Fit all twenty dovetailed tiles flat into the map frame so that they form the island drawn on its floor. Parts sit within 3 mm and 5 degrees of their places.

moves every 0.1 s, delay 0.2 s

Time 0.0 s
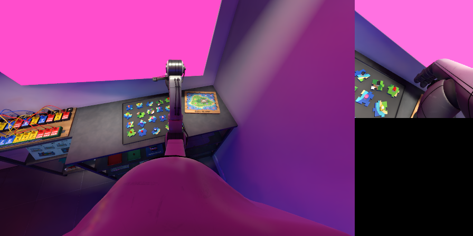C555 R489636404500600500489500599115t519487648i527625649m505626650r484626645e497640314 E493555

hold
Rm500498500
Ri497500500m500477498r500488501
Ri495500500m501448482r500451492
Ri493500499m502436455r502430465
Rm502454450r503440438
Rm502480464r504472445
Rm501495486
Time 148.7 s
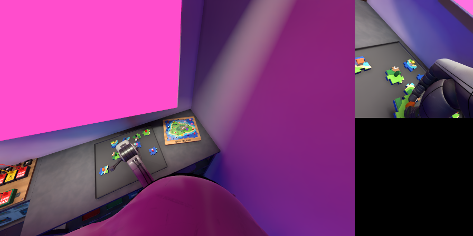C550 R418695338499600502430498571002t519540648i522568650m508554576r486551568e493667254 E509550

R503525502500499499500
R501518500
R500511500
R500508500
R500505499
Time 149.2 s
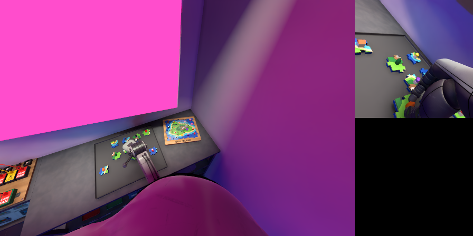C550 R422705341499600502425498566002t519540648i522568650m508554576r486551568e494667254 E509550

hold
hold
Ri501490497
R500502500t501505499i501495499
R500503500t500499500i501500500
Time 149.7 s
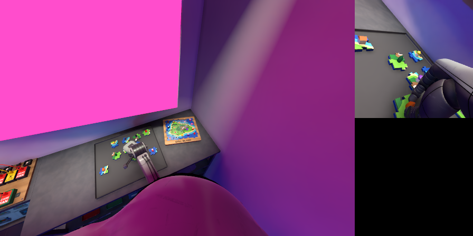C550 R422707341499600503425498566002t519540648i522568650m508554576r486551568e495667253 E509550

R500502500i500500499
R500501500t500499500i500501500
hold
Rt500499500i500502500
Rt500494500i499506500m500500501r500499501
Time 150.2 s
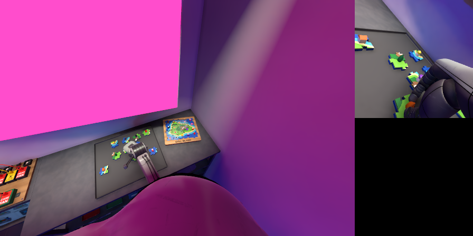C550 R422708341499600503425498566005t519538649i522570650m508554576r486551568e495667253 E509550

R500499500t500489500i498510500m500498504r500498506
R500493500t500489500i498509500m500499504r500497508
R500486500t501494500m500499508r500498508
R500479500500501500500t501501500m500501506r500499506
R500475500500503500500t500504500m500500504
R500483500500509500500m500500503r500500502
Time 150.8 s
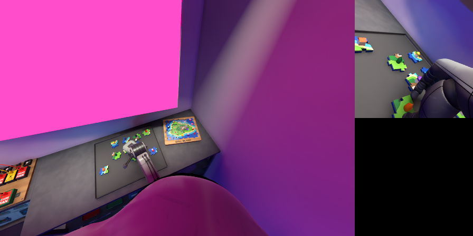C550 R422704341499600503425498566020t519527649i520581650m508552583r486548576e494667254 E509550

R500494500500517500500m500500503
R500499500500524501500r500500501
R500500499500528501500m500500503
R501501499500529500500
R501503500500530500500
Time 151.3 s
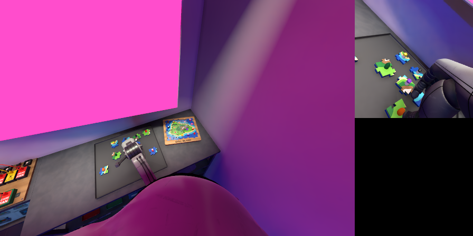C550 R422698341499600503444497583017t519531649i520581650m508553587r486548579e494667252 E509550

R500505500501531500500
R500505499501531500500
R500505499500528500500
R500504500500523500500
R500503500500515500500
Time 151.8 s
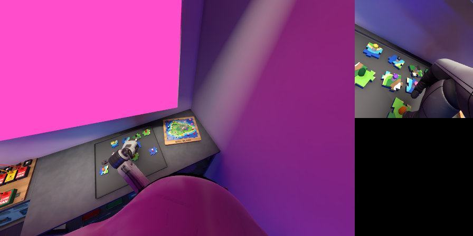C550 R422700341500600504504496600017t519531649i520581650m508552589r486548580e488666255 E509550

R500501500500508500500
R500501499
hold
hold
hold
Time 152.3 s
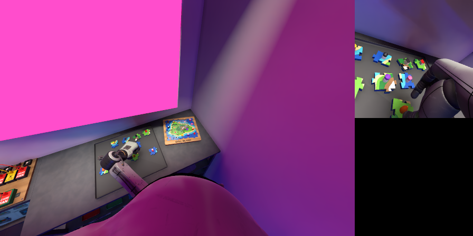C550 R422701341500600504525496597017t519531649i520581650m508552589r486548580e485666256 E509550

R500507500t500502500i500497500
R499514500t500505500i501494500
R500515500
R500512500t500504500i501494500
R501507500t500504500i500495500
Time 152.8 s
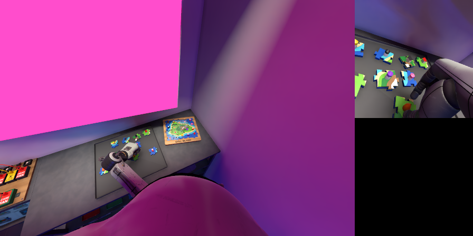C550 R422706341501600504524496597010t519535649i521576650m508552589r486548580e485666256 E509550

R500502500i500495500
Rt500504500i501494500
R500500500t500504500i501494500
Rt500501500i500498500
Rt500505499i500495498m500500499r500500499
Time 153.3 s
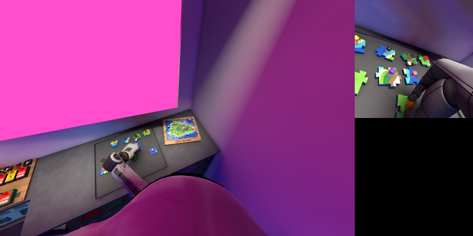C550 R422708341500600504524496597003t520539649i522570651m508552590r486548580e486666256 E509550

Rt501509497i501491496m500500496r500500497
Rt501512496i502489496r500500496
Rm500500496
Rt501512497i502489497m500500496r500500496
R500499500m500500496
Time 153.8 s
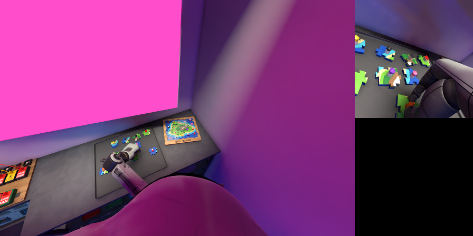C550 R422708341500600504524496597001t520540648i522569650m508552585r486548576e486666256 E509550

R500497500t501511497i502488496m500500496r500501497
R500492500m500500496r500501497
R500486500
R500479500m500500497r500501497
R500475500
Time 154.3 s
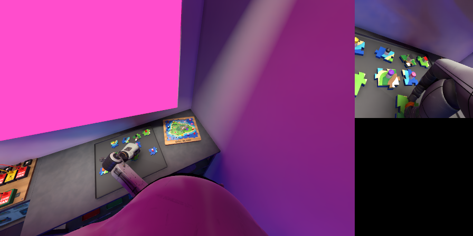C550 R422704341500600504524496597001t519540649i522568650m508553579r486549571e485666256 E509550

R500478500m500501497r500501498
R500483501
R500491501t502512497r500502498
R500498500
hold
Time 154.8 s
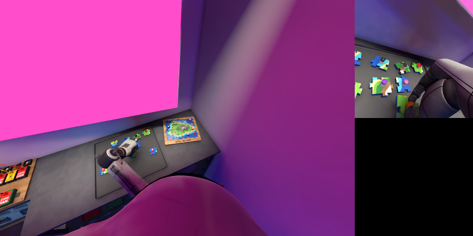C550 R422694341500600504524496597002t519540649i522568650m508554576r486551568e483665258 E509550

hold
R504499498500499499500
R510498495500496500500
R524498490500490500500
R539499486500485500500
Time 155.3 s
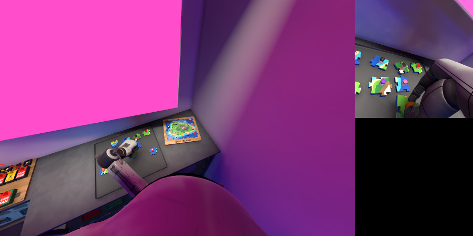C550 R425694340501600504522496598002t520540649i522568650m508554576r486552567e486666256 E509550

R545500488500482500500
R545500493500481500500
R542500496500481500500
R537500501500482500500
R532500505500484500500
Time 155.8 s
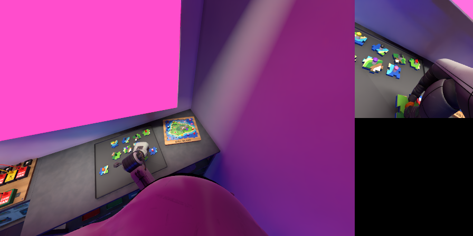C550 R445694335500600504492496600002t520540649i522568650m508554576r486552567e502668243 E509550

R531500508500485499500
R530500510500485499500
R528500515500485500500
R527501519500485500500
R526500521500485499500
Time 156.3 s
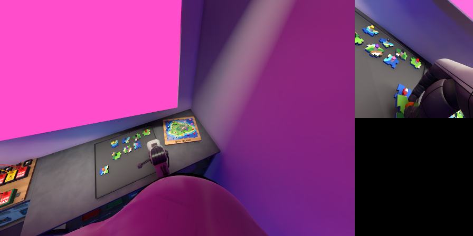C550 R464694339498600503459496591002t520540649i522568650m508554576r486552567e503667234 E509550

R527500525500483499500
R528500535500481499500
R530500543500479499500
R528500547500480500500
R522500547500482500500
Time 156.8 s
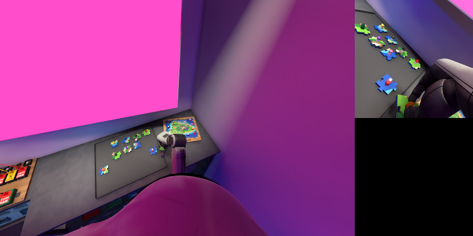C550 R478694354498600503433496574002t520540649i522568650m508554576r486552567e501668249 E509550

R518499545500484499500
R517498544500485499500
R514499542500487500500
R511500539501489500500t503512496i501490496
R509500537501490500500
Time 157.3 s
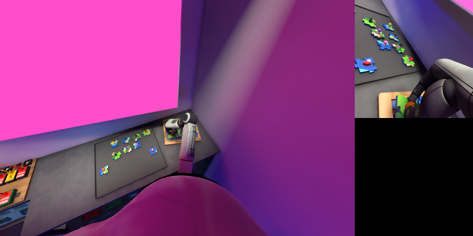C550 R491694381497600501411497546002t520540649i522568650m508554576r486552567e508657289 E509550

R508500536500491500500
R506507532500493499500
R503517527501495499500
R500519521
R499516516
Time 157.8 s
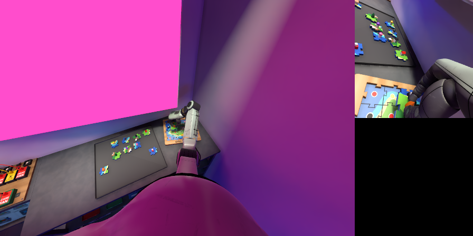C550 R495698400497600500405497531002t521541648i522569650m508554576r486552567e512642310 E509550

R498510512
R498504508501500500500t500511497i502488497
R499501504
hold
hold
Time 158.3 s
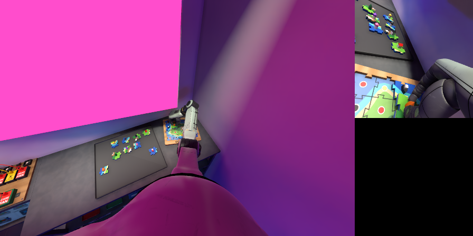C550 R494702406497600501405497530002t521540648i522569651m508554576r486552567e513636317 E509550

R501500499501494503500
R503501499502489505500
R503502500501492504500
R501503500
R500503500
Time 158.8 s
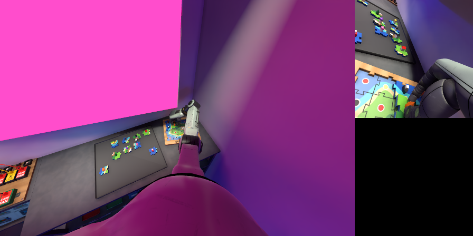C550 R495703406492600503403492521002t521540648i522569651m508554576r486552567e514633319 E509550

R500505499
R500505499
R500504500
R500502500
hold
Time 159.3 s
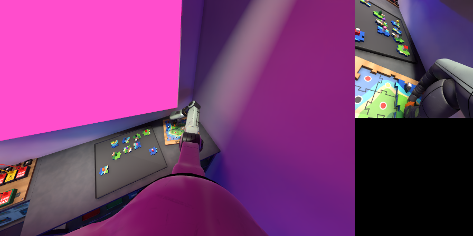C550 R495705406491600502402491520002t521540648i522569651m508554576r486552567e515631321 E509550

hold
R500500500
hold
Rt500508498i501491497
R500502500t500503499i500497499
R500503500t500499500i500501500
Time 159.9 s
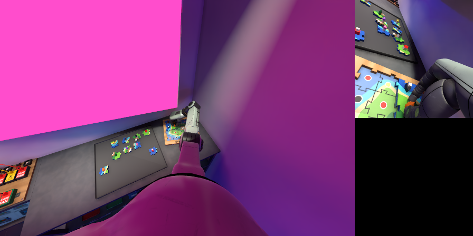C550 R495705406492600502402491520002t521540648i522569651m508554576r486552567e515630321 E509550

R500503500
Ri500501500
Rt500499500i500501500
Rt500497500i500503500
R500500500t500492500i499509499m500499503r500498503
R500499500t499487500i498511499m500500505r500497507
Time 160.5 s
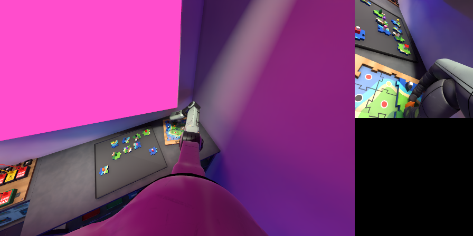C550 R495706406492600502402491520005t521538648i521571651m508554576r486552567e515630322 E509550

R500494500t499487500i499508500m500497507r500497508
R500489499t499494500m500499508r500498508
R498487494t500501500m499500505r500500506
R495488488500499500500t500505500m499502504r500500504
R491491480501498500500t500505500m500500503
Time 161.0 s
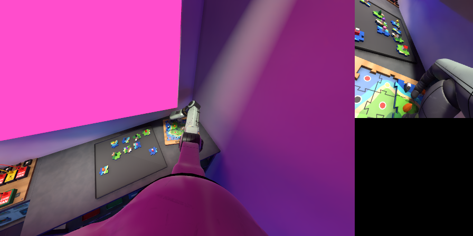C550 R495704406492600502402491520022t519525648i520582650m508551583r486548576e515631321 E509550

R488494473501498500500m500500503
R487496469500497500500m500500503
R487495469500497500500
R481497465500497500500i500499499
R474499458500496500500
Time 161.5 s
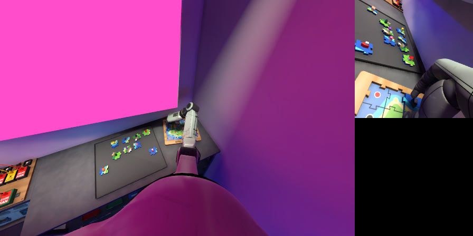C550 R489699393492600504402492516017t520531648i520582651m508552589r486548580e510648304 E509550

R470500453501495500500
R462500451501494499500
R452501450501493499500
R445503455502492500500
R441503463502491500500
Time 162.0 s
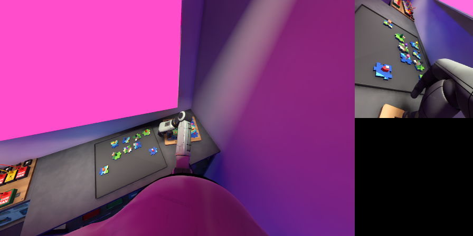C550 R472698369494600506401493507017t520531648i521581650m508552590r486548580e501661282 E509550

R437504473502492500500
R434505481502492500500
R431505489502492500500
R428504496502492501500
R432503502502493501500
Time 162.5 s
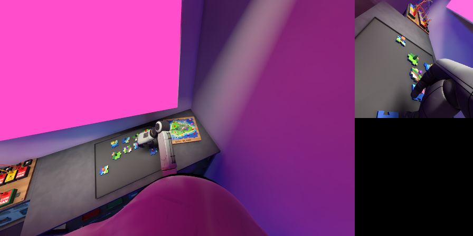C550 R438700353495599510400495492017t520531648i521581650m508552590r486548580e491663275 E509550

R441502507502494501500
R457501507502496501500
R476501505501498501500
R490500503
hold
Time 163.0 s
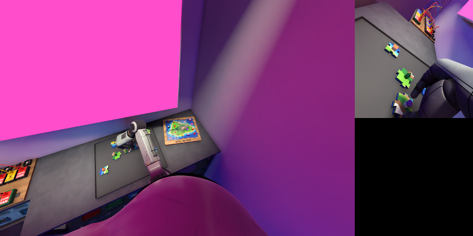C550 R409701354494599512402496481017t520531648i521581650m508552590r486548580e481658283 E509550

hold
hold
hold
R500501500t500499500i499502500
R501507500t500503500i500498500
R501513500t500504500i500497500
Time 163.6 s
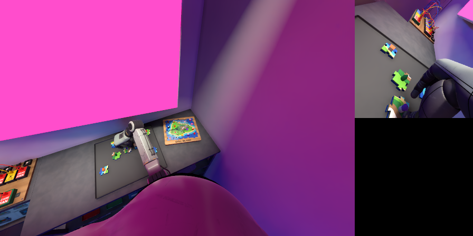C550 R406701355493599512402496481017t520531648i521581650m508552590r486548580e479657284 E509550

R500513500
R500511500t500504500i500497500
R500506500t500503500i500497500
Rt500503500i500497500
R500500500t500503500i500496500
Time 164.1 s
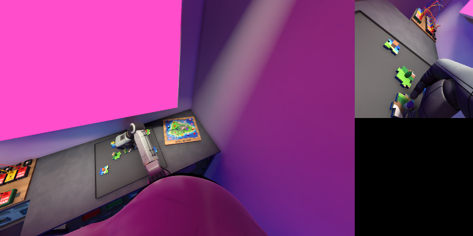C550 R406707355493599512402496481011t520535648i521578650m508552590r486548580e480657284 E509550

Rt499503500
Rt499503500i500496500
Rt500503500i501496500
Rt500504500i500496500
Rt500504500i500496500
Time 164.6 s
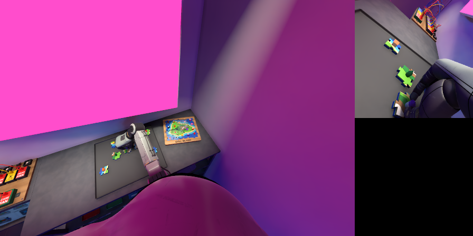C550 R406707355493599512402496481004t519540648i521573650m508552590r486548580e480657284 E509550

Rt500501500i500499500
Rt501504498i501495498m500500498r500500499
R500499500t501509497i501491497m500499496r500500496
R500497500t501510497i501490497
R500492500t501510497m500500496r500500496
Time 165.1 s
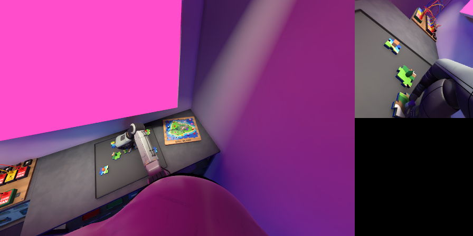C550 R406707355493599512402496481001t519541649i521571650m508552589r486548579e480657284 E509550

R500486500t501510497m500500496r500500497
R500479500i501490497m500500496r500500497
R500475500t501510497m500500496r500501497
R500478500
R500483500i502490497m500500496r500501497
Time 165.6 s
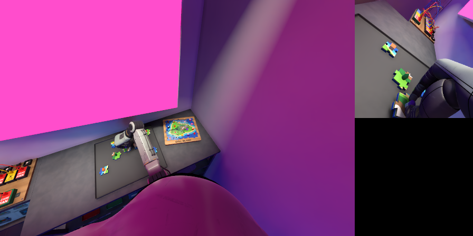C550 R406701355493599512402495481000t519542648i521570650m508552583r486548573e479657284 E509550

R500491500
Rm500500497r500501497
hold
Rm500501498r500501498
R501500500
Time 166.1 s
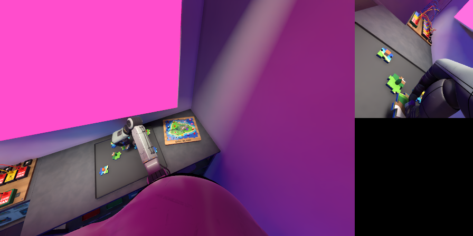C550 R406694355493599512402496481000t519542648i522570650m508552577r486550568e479656285 E509550

R503499501500501500500
R508499504500504500500
R520499510500510500500
R533499516500516501500
R545499522500522501500
R554500526500526500500
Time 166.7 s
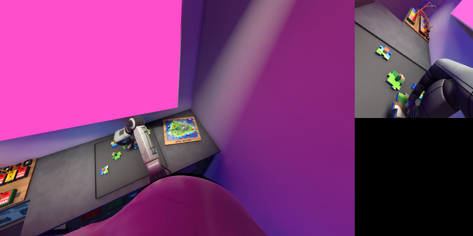C550 R413693358494599513400495492000t519542648i522570650m508553576r486551567e483658283 E509550

R557500528501528500500
R558500528501529500500
R559500528500529499500
R559500529500529499500t503510497m500501500r500501500
R558500530501529500500
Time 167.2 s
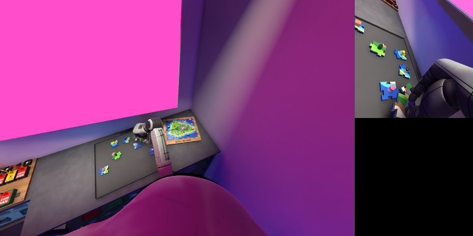C550 R443693373500599514409494542000t519542648i522570650m508553576r486551567e494662276 E509550

R558500530501530499500
R558500529501530499500
R558500529501529499500
R559500530501529499500
R559500530501529499500
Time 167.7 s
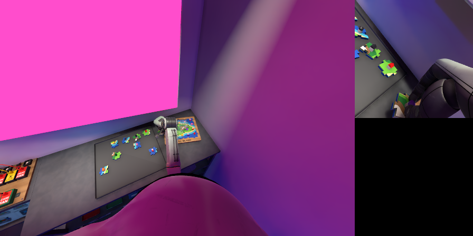C550 R476693388507599512446493584001t520542648i522570650m508554576r486552567e499662277 E509550

R558500530501529499500
R556499529501529499500
R550499526501525499500
R541501522501521498500
R527507515501514498500
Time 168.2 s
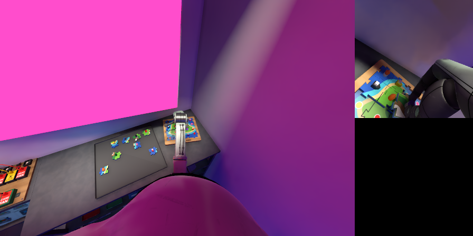C550 R509693404512599507497493600001t520542648i522570650m508554576r486552567e503658287 E509550

R514514508500507499500
R505517503500503499500
R501514501
R500508500
hold
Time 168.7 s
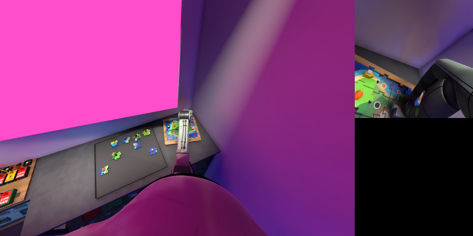C550 R520699409514599505516493599001t520542648i522570650m508554576r486552567e505656291 E509550

hold
hold
R500500500501498502500
R500501500501497505500
R500502499500498504500
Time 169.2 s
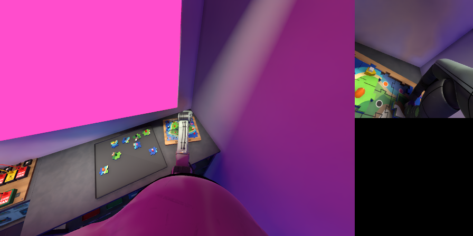C550 R519701409514599505515492599001t520542648i522570650m508554576r486552567e504657290 E509550

R500502500
R500505500
R500507500
R500507500
R500505500
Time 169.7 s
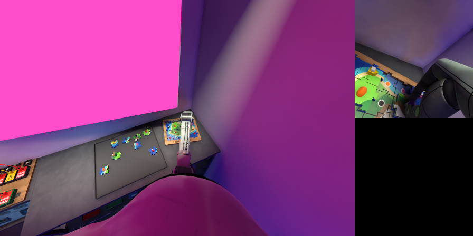C550 R520703409510599506513493599001t520542648i522570650m508554576r486552567e506657290 E509550

R500503499
hold
R499500500
hold
Rt501507498i501492497
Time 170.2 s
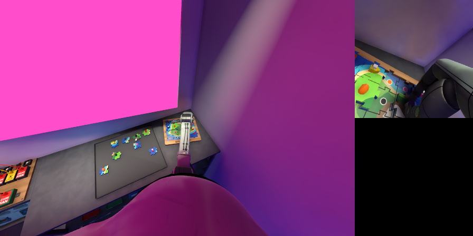C550 R519705409510599506513493599001t520542648i522570650m508554576r486552567e506657289 E509550

R500502500t500502499i500497499
R500503500t500499500i500501500
R500503500
Ri500501500
Rt501499500i500501500
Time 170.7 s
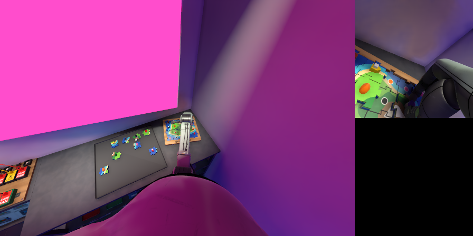C550 R519706409510599506513493599003t520541648i522571650m508554576r486552567e505657289 E509550

Rt501497500i500503500
Rt500492500i499508500m500499503r500499503
R500498500t500488500i498509500m500498505r500499506
R500493500t500487501m500499509r500499506
R500488500t500495501m500501506r500499507
R497484499t500501501m500500504r500499506
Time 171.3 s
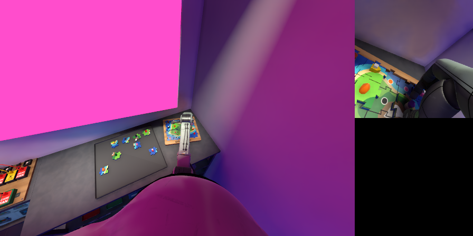C550 R519705409510599506513493599018t520530648i520581650m508552581r486551573e506657289 E509550

R493482496t500503500m500500503r500498505
R481488491500502500500m500500503
R468496485500505499500m500500503
R455500479499506499500m500500503
R446501474499507499500
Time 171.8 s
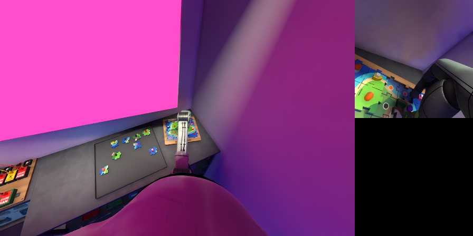C550 R511698405510599506516492598017t520530649i520582650m508553587r486548579e502659286 E509550

R442501472499508499500
R442501472499508499500
R442501473498508500500
R441501473498508500500
R441503472498508499500
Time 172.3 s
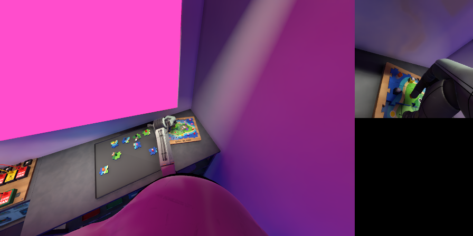C550 R483698392512599504529492595017t520531649i520582650m508552589r486548579e493661278 E509550

R441504472498507499500
R441504473499507500500
R441504473499508500500
R442504473498508500500
R444503474498507500500
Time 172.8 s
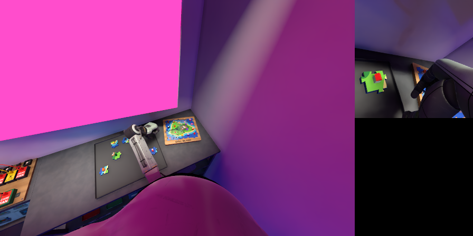C550 R447700375514599500545493589017t520531649i520582650m508552589r486548579e478660276 E509550

R452503477498506500500
R463502482498505500500
R477501489
R489500495499501501500
hold
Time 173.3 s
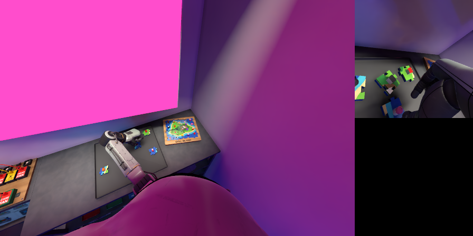C550 R424701364515599497554494584017t520530649i520582650m508552589r486548579e466655278 E509550

hold
hold
R500500500500500500500
R500501500t499502500i500498500
R500508500t500505500i501494500
R499515501t500505500
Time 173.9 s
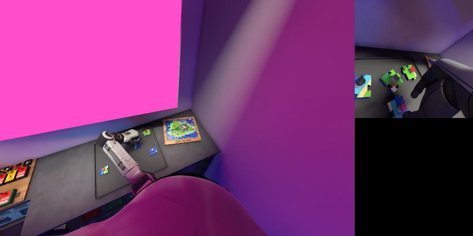C550 R423701364514599496554495584017t520531649i520582650m508552589r486548579e464654279 E509550

R500516500t500505500i500494500
R500513500t499504500i500494500
R500508500t500504500i501494500
R500502500t500504500i501494500
Rt501505500i501494500
